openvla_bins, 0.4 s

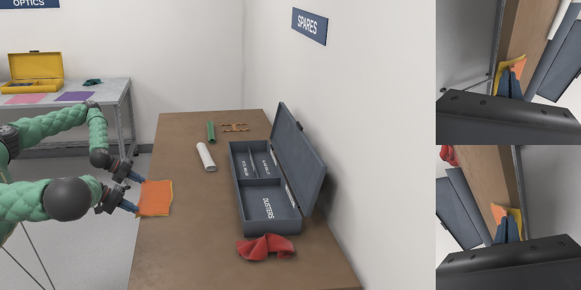R -330 258 1514, 82 49 30, -56 77 30, 3. L -347 161 1727, 82 49 29, 57 -77 -30, 3. Base. Camera 1686, -2 -91 -42

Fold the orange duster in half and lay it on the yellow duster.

127 129 129 127 128 127 13 127 129 128 128 128 128 13 128 128 128
